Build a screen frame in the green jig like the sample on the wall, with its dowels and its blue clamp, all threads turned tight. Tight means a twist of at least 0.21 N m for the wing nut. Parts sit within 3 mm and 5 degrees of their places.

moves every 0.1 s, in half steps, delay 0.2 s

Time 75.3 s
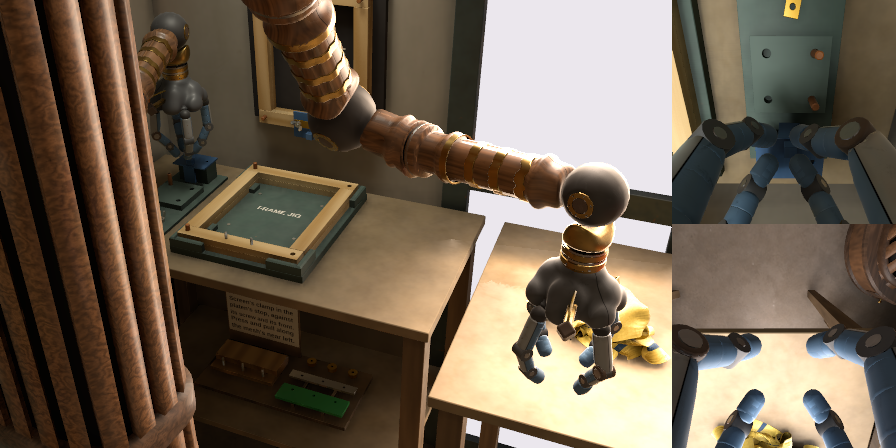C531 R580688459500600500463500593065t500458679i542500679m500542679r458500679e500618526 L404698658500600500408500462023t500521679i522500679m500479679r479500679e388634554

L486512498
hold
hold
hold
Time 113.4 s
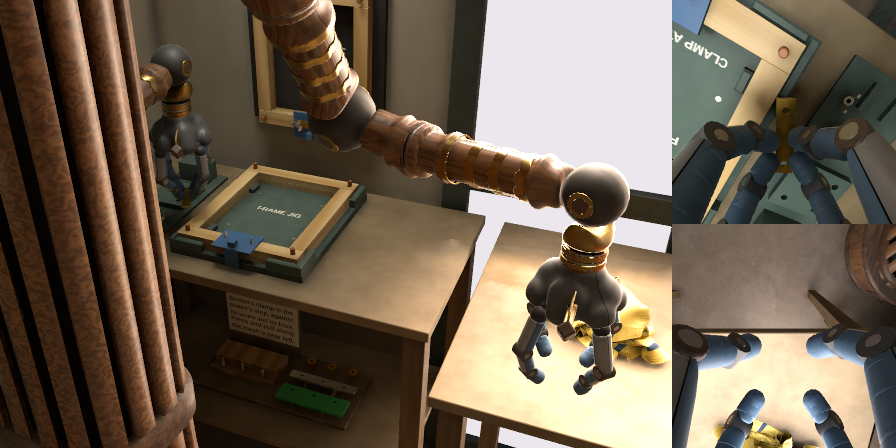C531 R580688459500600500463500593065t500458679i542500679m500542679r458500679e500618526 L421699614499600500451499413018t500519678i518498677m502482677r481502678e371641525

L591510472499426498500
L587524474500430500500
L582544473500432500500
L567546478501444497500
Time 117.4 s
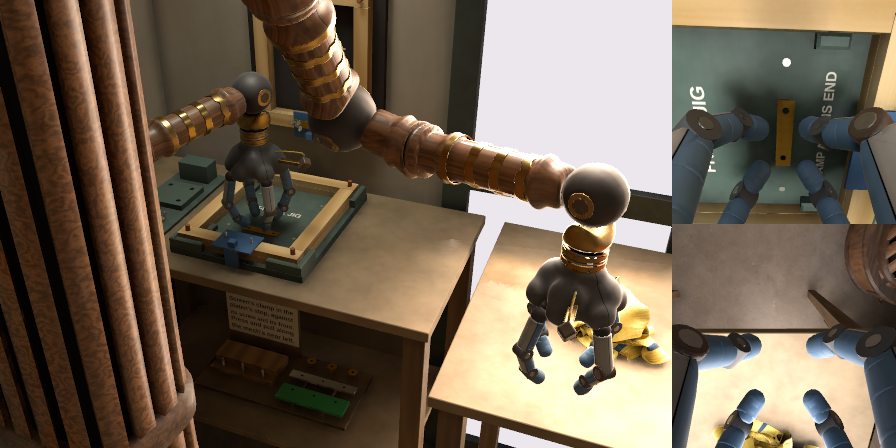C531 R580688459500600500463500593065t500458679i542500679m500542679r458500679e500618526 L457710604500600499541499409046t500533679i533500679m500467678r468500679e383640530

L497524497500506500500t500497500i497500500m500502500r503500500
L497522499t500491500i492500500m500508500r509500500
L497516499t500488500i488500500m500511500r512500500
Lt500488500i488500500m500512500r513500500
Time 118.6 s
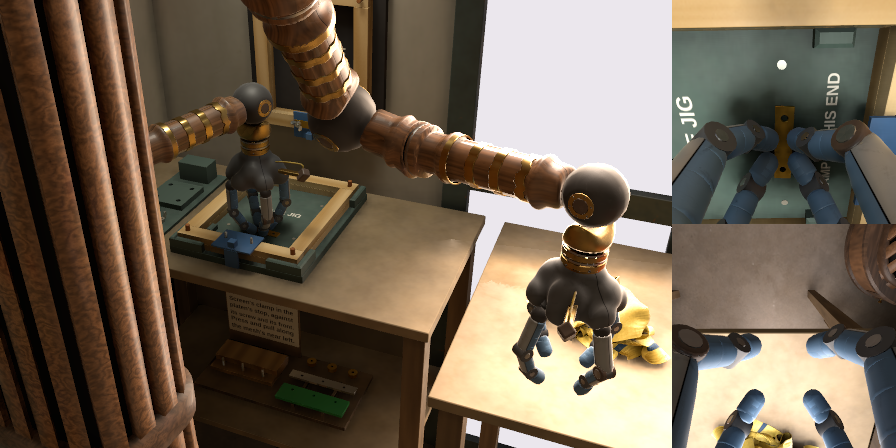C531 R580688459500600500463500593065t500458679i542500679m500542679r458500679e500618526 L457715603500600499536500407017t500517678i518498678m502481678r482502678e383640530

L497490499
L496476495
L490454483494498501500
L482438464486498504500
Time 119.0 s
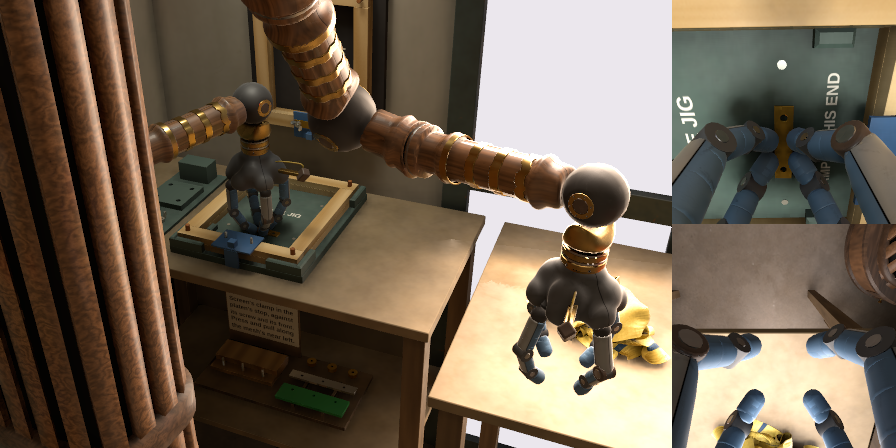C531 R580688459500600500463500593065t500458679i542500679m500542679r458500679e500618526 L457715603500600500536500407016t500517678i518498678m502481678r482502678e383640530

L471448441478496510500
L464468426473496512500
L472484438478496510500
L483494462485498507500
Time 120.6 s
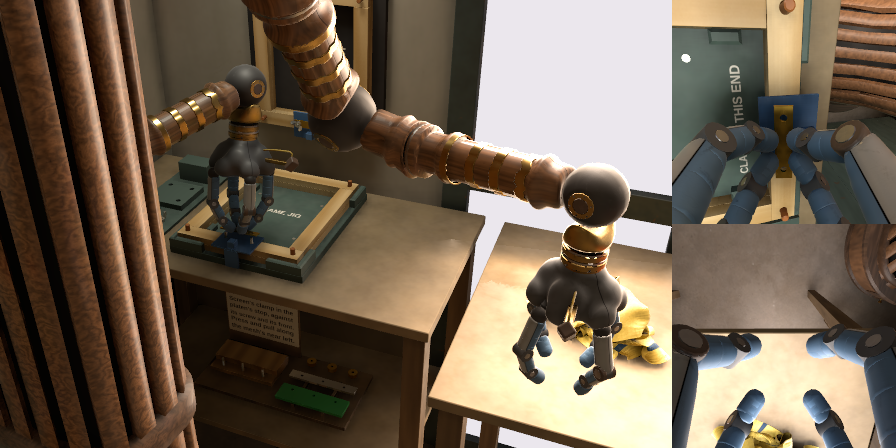C531 R580688459500600500463500593065t500458679i542500679m500542679r458500679e500618526 L448703584491597477539482410016t500517678i518498678m502481678r482502678e380641527

hold
L498498501500500500500
hold
hold
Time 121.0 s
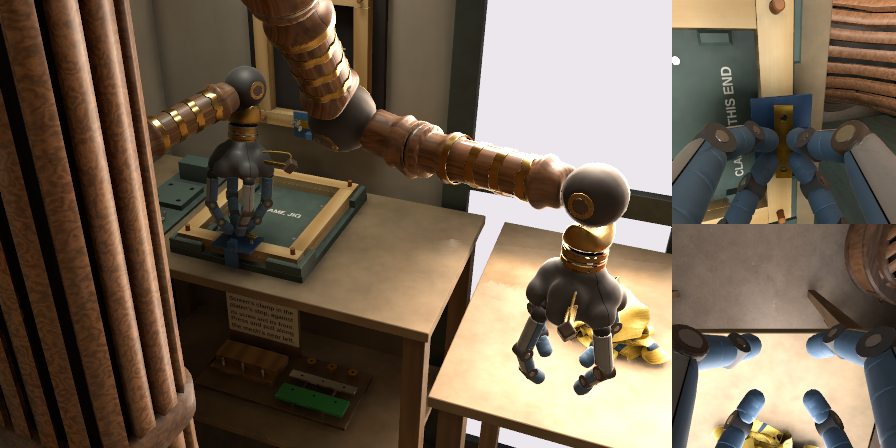C531 R580688459500600500463500593065t500458679i542500679m500542679r458500679e500618526 L447703583490596476538481410016t500517678i518498678m502481678r482502678e380641527

L497500499502500499500
L497502499
L497506499
L497510499
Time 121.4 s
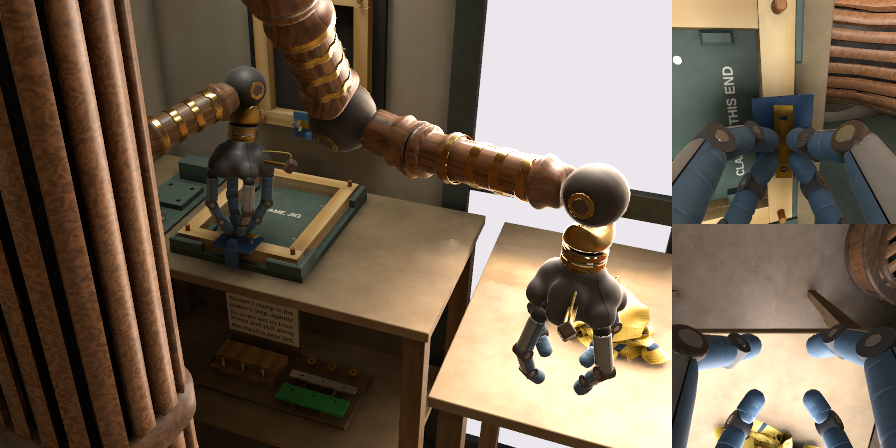C531 R580688459500600500463500593065t500458679i542500679m500542679r458500679e500618526 L448703583490597476538482409016t500517678i518498678m502481678r482502678e380641527

L497512499
L497510499
L497508499
hold
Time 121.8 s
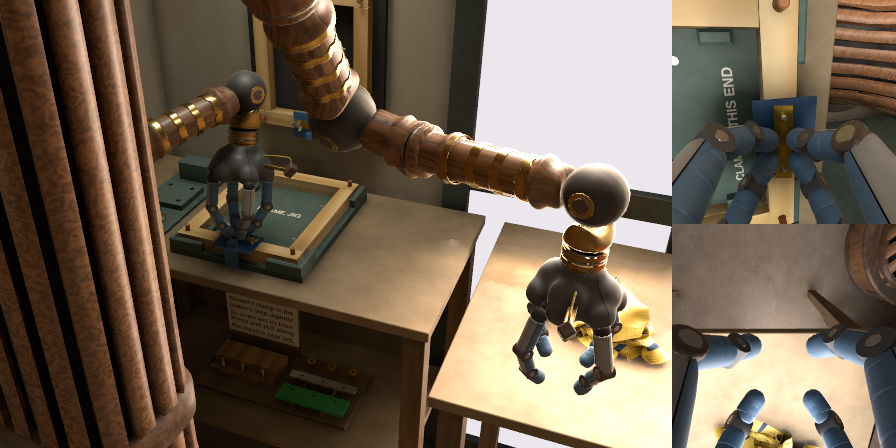C531 R580688459500600500463500593065t500458679i542500679m500542679r458500679e500618526 L448705583490597476538482409016t500517678i518497678m502481678r482502678e379641527

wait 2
Lt500500499i498503498m498501498r503498497
L497500499t500506500i505503500m498495500r495498499
Lt500510501i509502501m498491501r491498500
Lt500510501i510502501m498491502r490497501
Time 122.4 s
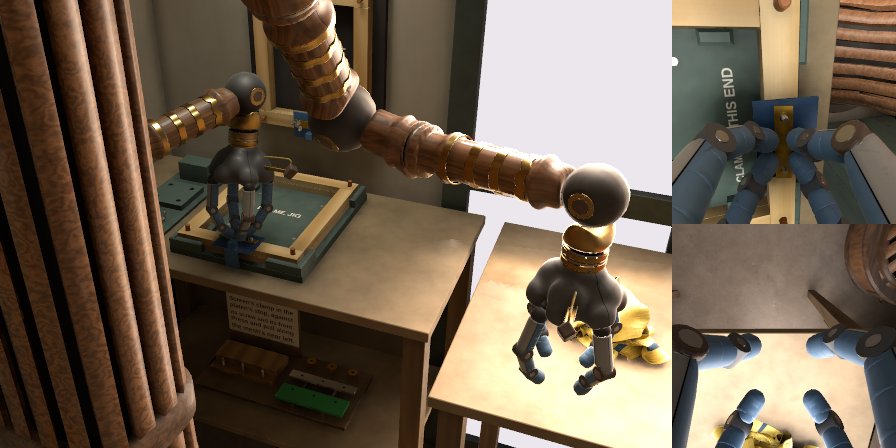C531 R580688459500600500463500593065t500458679i542500679m500542679r458500679e500618526 L448706583490597476538482409016t500517678i518498678m502481678r482502678e379641527

Lt500508502i509501502
Lt500503501i508501502m500495502r497500501
Lt500500501m500495502
Lt500499499i506500502m500495502
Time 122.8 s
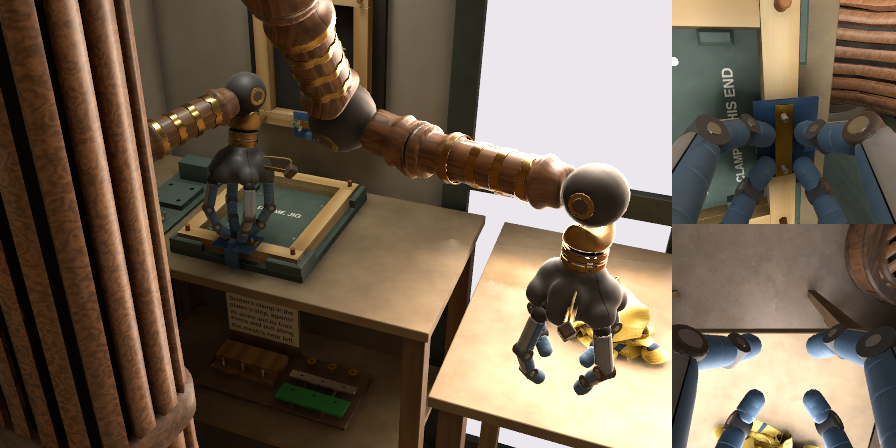C531 R580688459500600500463500593065t500458679i542500679m500542679r458500679e500618526 L448706583490597477538482409033t500528679i525500678m500475678r473500678e379641527

L493500503t500499499m500495502
L484498509502500499500m500494502
L461486526505500498500i504499502
L436472542507500497500
L413476555510500498500t500493498i498499500m500501500
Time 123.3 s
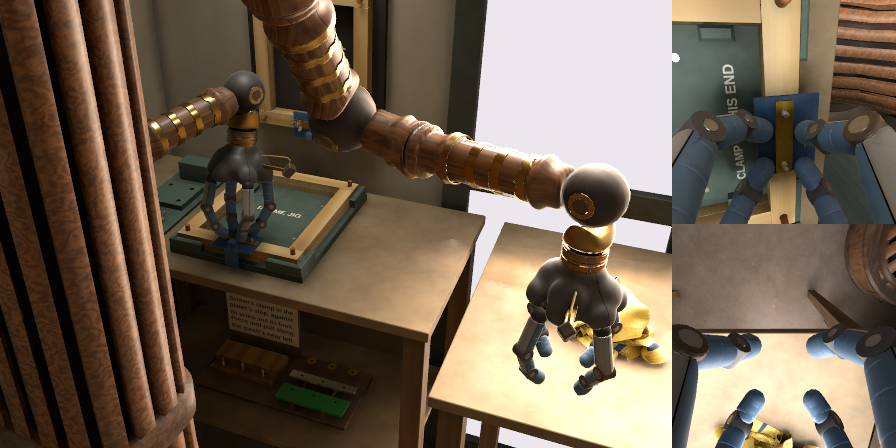C531 R580688459500600500463500593065t500458679i542500679m500542679r458500679e500618526 L446705585491597478538483409039t500529679i531501679m500471679r472500679e378641526

L392490562513500499500t500480494i496500499m500503499
L381502567513504499500t500471491
L403498566514504496500t500493498i496500499m500504499r503500500
L411500565514502498500t500496501i494500500m500505500r505500500
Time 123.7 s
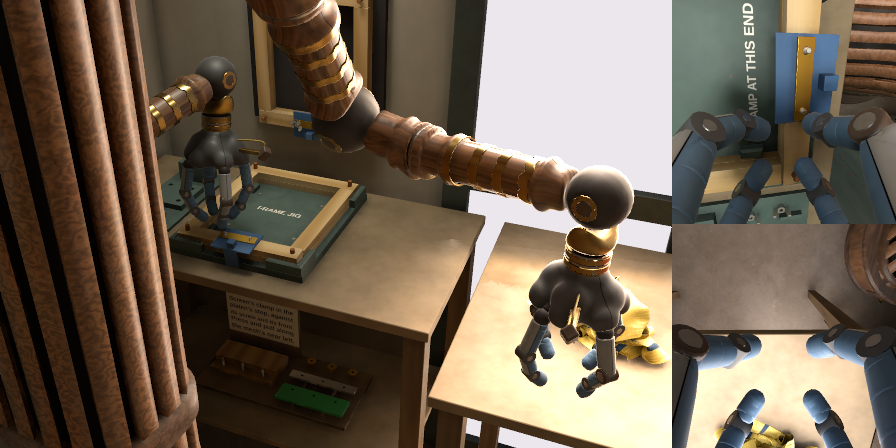C531 R581688459500600500463500593065t500458679i542500679m500542679r458500679e500618526 L432701595495599484540487409042t500531680i530500680m500470679r472500679e372641524

L415504560514502498500t500499502m500505500r505500500
L416518558514502496500t500498501i495500500m500505500r504500500
L421532554514500496500t500498499i496500498m500504498r505500498
L443532539510500498500t500499500i498500500m500502500r501500500
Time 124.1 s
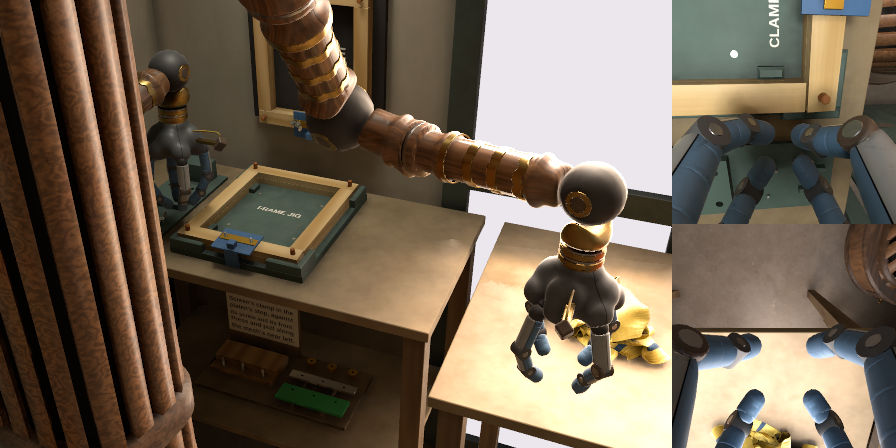C531 R580688460500600500462500593065t500458679i542500679m500542679r458500679e500618526 L412702610498600493538494408028t500523679i525500679m500475679r476500679e368641522

L466526522506500499500
L484514509
Lt500501500
hold
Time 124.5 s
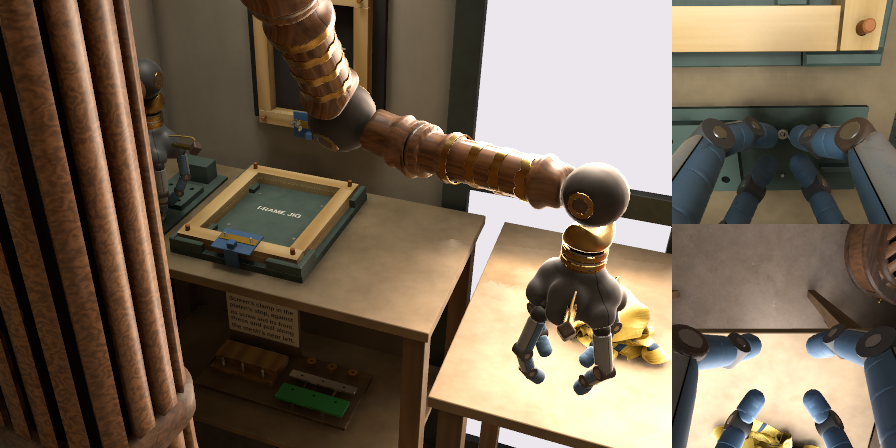C531 R580688459500600500463500593065t500458679i542500679m500542679r458500679e500618526 L400708619500600499537499407024t500521679i522500679m500478679r478500679e366641521

L499498498
hold
L497498499500504500500
L497500499500508500500
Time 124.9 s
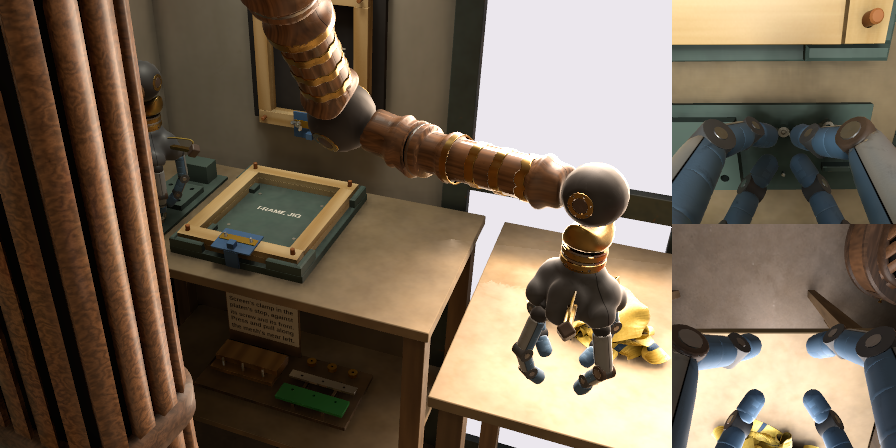C531 R580688459500600500463500593065t500458679i542500679m500542679r458500679e500618526 L399709619500600500537500407025t500522679i522500679m500478679r478500679e366641520

L499500498500516500500
L499502498500522500500
L499508498502516499500
L497518499502510499500
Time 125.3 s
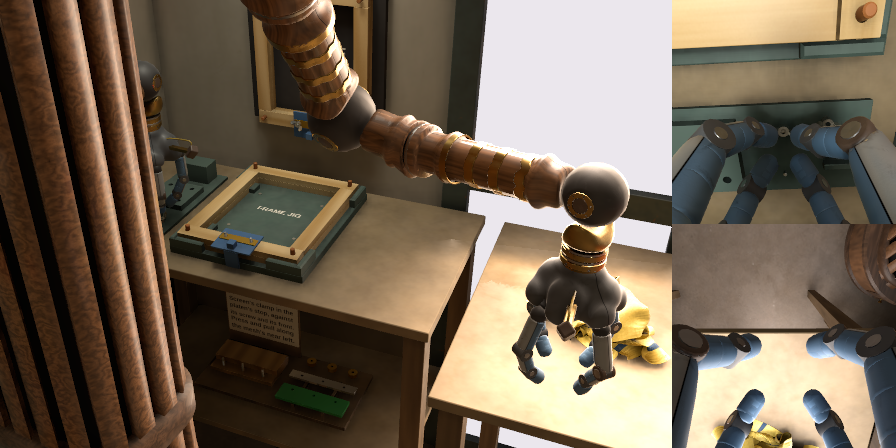C531 R580688459500600500463500593065t500458679i542500679m500542679r458500679e500618526 L399709619500600500531500405025t500522679i522500679m500478679r478500679e366641520

L497528499
L499532498t500497500i496500500m500503500r503500500
L499526498t500495500i494500500m500505500r505500500
L497514499t500495500m500505500r506500500
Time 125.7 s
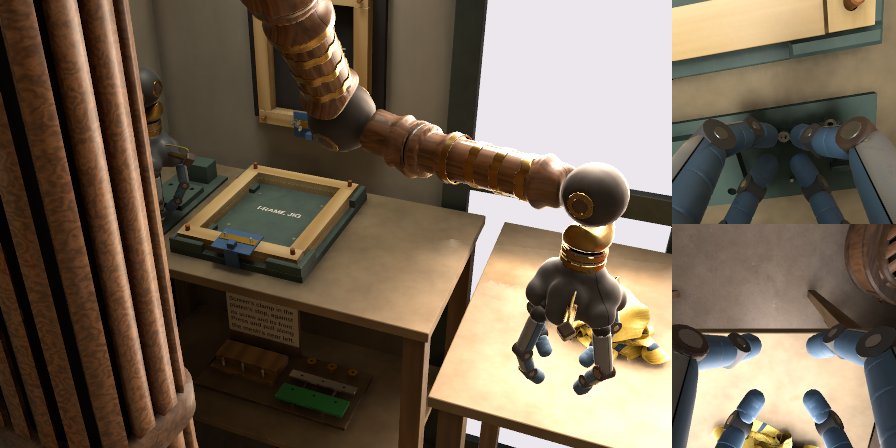C531 R580688459500600500463500593065t500458679i542500679m500542679r458500679e500618526 L399713619500600500522500402025t500522679i522500679m500478679r478500679e366641520

L497504499t500495500i493500499m500506500r506500500
Lt500495500i494500500m500506500r506500500
Lt500495500i494500500m500506500r506500500
L499500498t500499500i498500499m500502499r503500499
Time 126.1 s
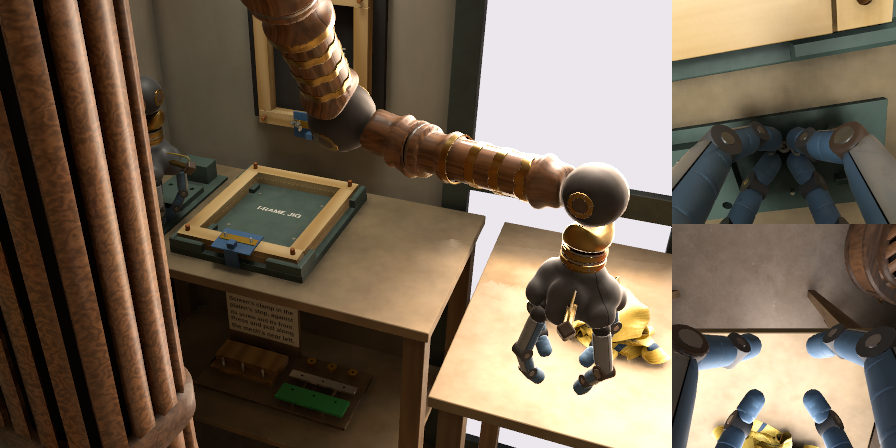C531 R580688459500600500463500593065t500458679i542500679m500542679r458500679e500618526 L399717619500600500522500403013t500516679i515500679m500484679r484500680e366641520

Lt500497498i494499496m501506496r507500496
Lt500494496i489499493m501511493r511500493
Lt500492495i487499492m501512493r513501492
Lr511501493
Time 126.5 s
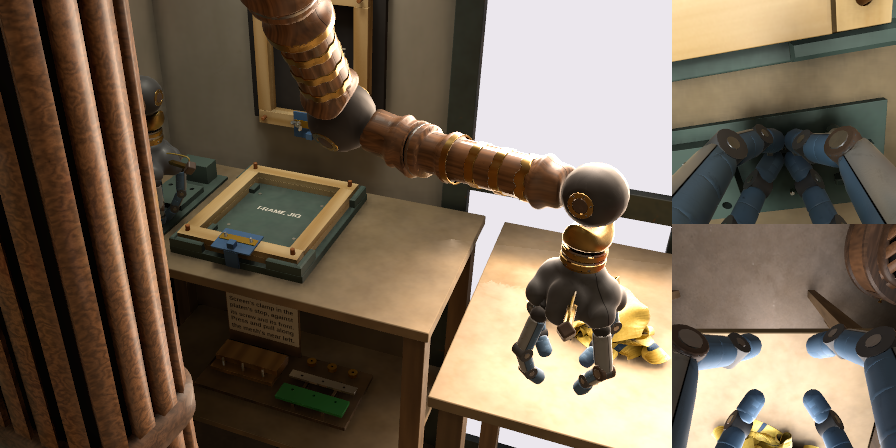C531 R580688459500600500463500593065t500458679i542500679m500542679r458500679e500618526 L399717619500600500522500403009t500514679i513500679m499486679r486500679e366641520

hold
L499492498
L499482498r511502494
L502462495500496500500m502511494
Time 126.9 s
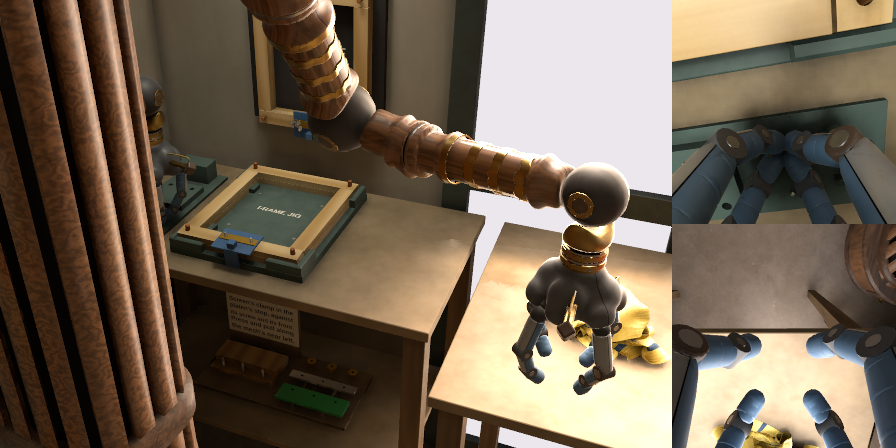C531 R580688459500600500463500593065t500458679i542500679m500542679r458500679e500618526 L399717619500600500522500403007t500513678i512501678m499487678r487499678e366641520

L510442489500490500500
L530434473500478500500
L549438458498464501500
L564456447497452499500
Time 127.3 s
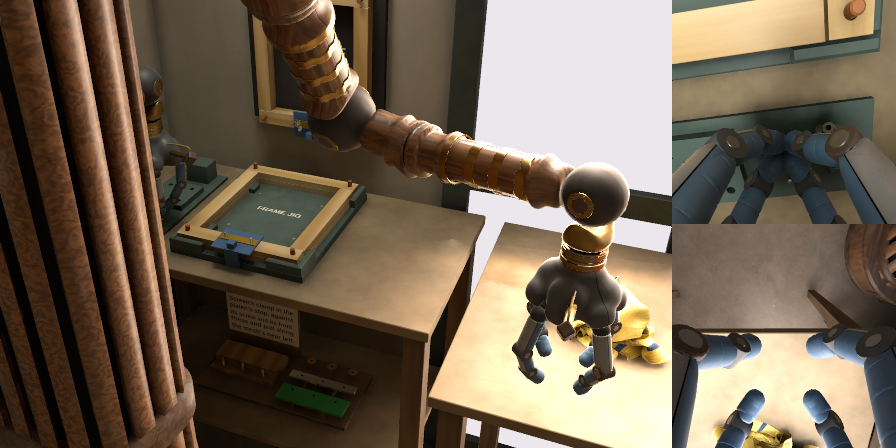C531 R580688459500600500463500593065t500458679i542500679m500542679r458500679e500618526 L400709618500600501526501403007t500513678i512501678m499487678r487499679e365641519

L571476439499444498500
L574490436500442500500e490498493
L574496436497444499500i489498494r511503494
L575500437499444498500
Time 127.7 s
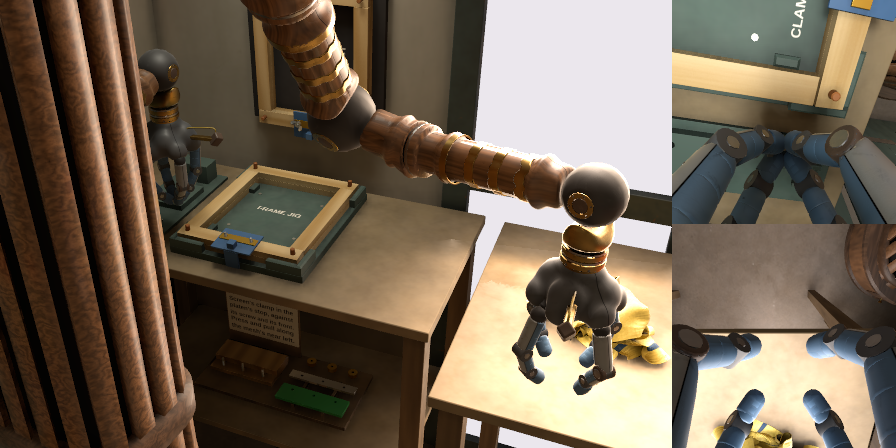C531 R580688459500600500463500593065t500458679i542500679m500542679r458500679e500618526 L413699607500600501557501418006t500513678i512501678m499487678r487499679e363641516

L573502438499444498500
L569502440499446498500
L561502446499452498500
L543508463499466498500
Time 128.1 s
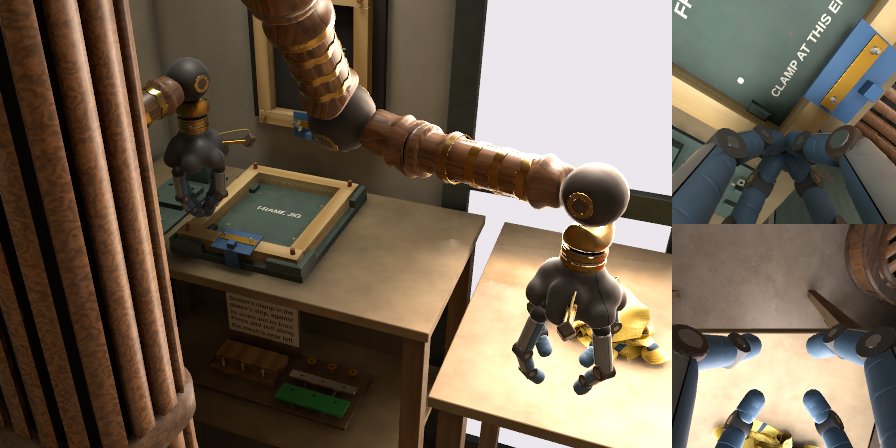C531 R580688459500600500463500593065t500458679i542500679m500542679r458500679e500618526 L432699592500600501589501454007t500513678i512501678m499487678r487500679e363641514

L522514481499482498500
L507510492499492498500
hold
Li489497493m503510494r511504494
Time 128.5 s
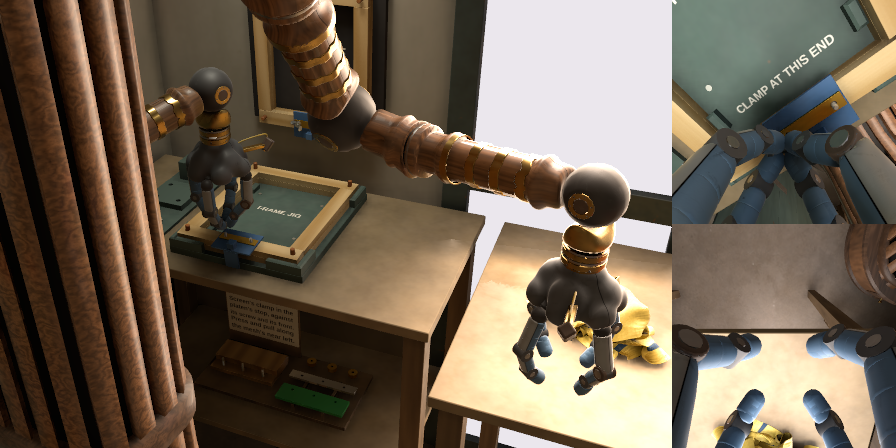C531 R580688459500600500463500593065t500458679i542500679m500542679r458500679e500618526 L440701585500600501596501474007t500513678i512501678m499487678r487500679e364641514

hold
hold
L497502499499502498500
L497506499
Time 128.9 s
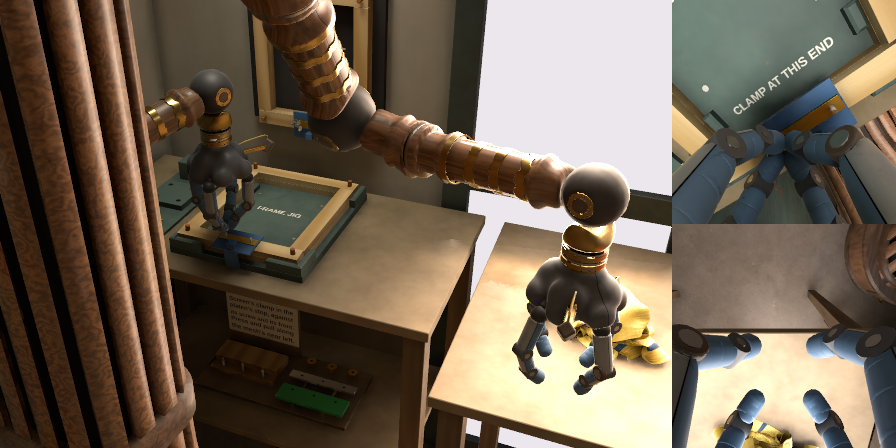C531 R580688459500600500463500593065t500458679i542500679m500542679r458500679e500618526 L441701585500600500597500475006t500513678i512501678m499487678r487500679e364641514

L496508500
L496508500
L497506499
L497506499
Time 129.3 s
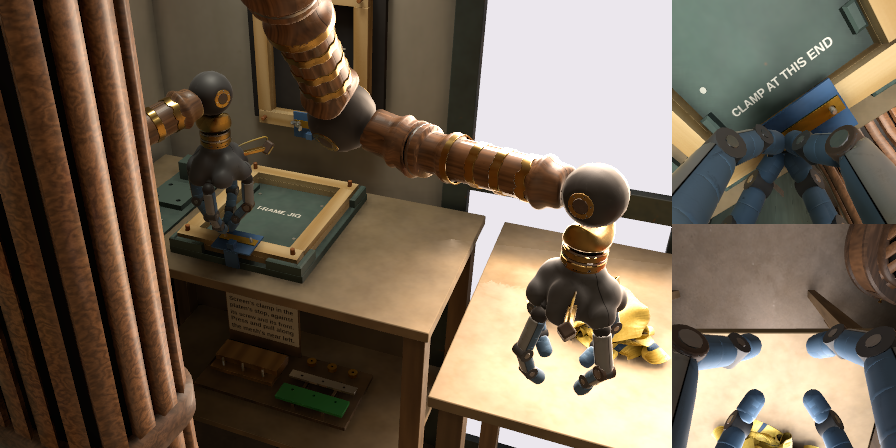C531 R580688459500600500463500593065t500458679i542500679m500542679r458500679e500618526 L441702585501600500597499474006t500513678i512501678m499487678r487500679e364641514

L497506499
hold
hold
L499504498i489496494m504510495r511505494
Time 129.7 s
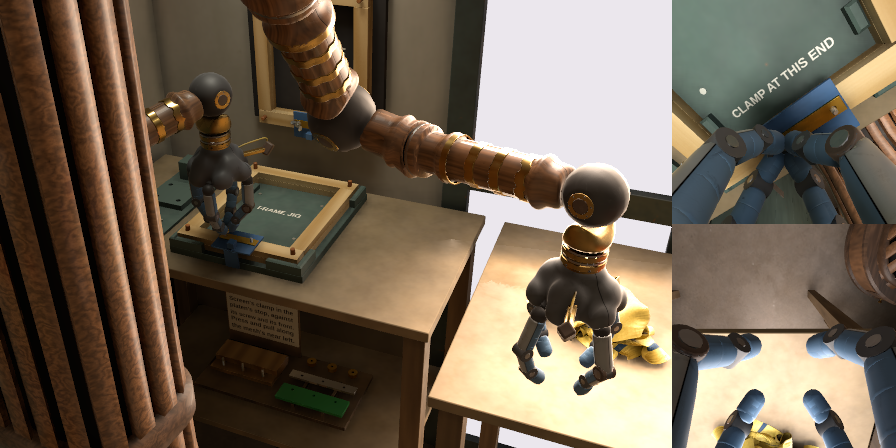C531 R580688459500600500463500593065t500458679i542500679m500542679r458500679e500618526 L441703585501600500597499474006t500513678i512501678m499487678r487500678e364641514

L501502497
hold
L498502501
L497502503
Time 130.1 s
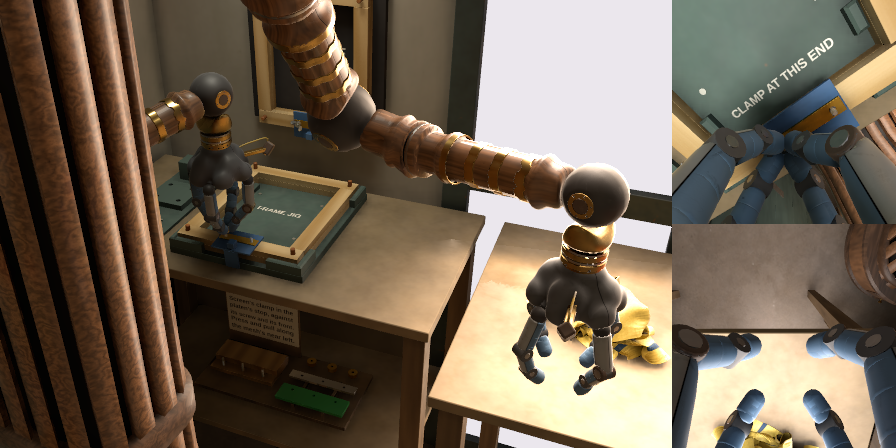C531 R580688459500600500463500593065t500458679i542500679m500542679r458500679e500618526 L441703585501600500597499474006t500513678i512500678m500487678r487500678e364641514

L495502502
L493502499
L492502497
L494502496
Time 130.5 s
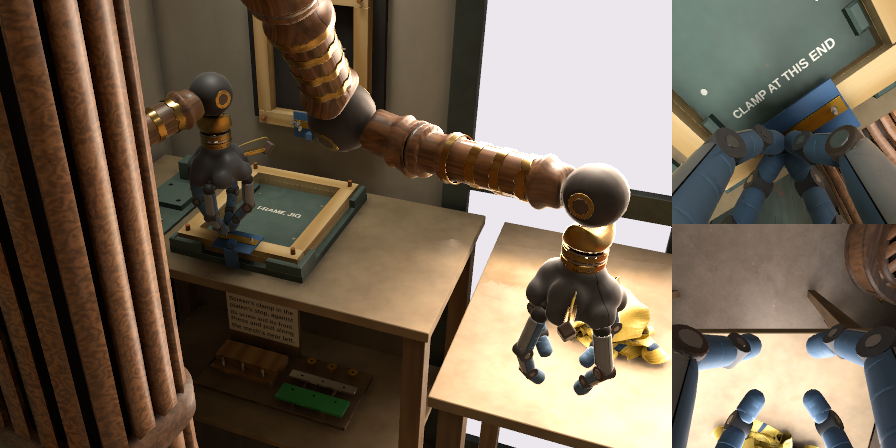C531 R580688459500600500463500593065t500458679i542500679m500542679r458500679e500618526 L441703586501600500597499474006t500513678i512500678m500487678r487500678e364641515

L496502495
L498502495
L500502496
L503504497
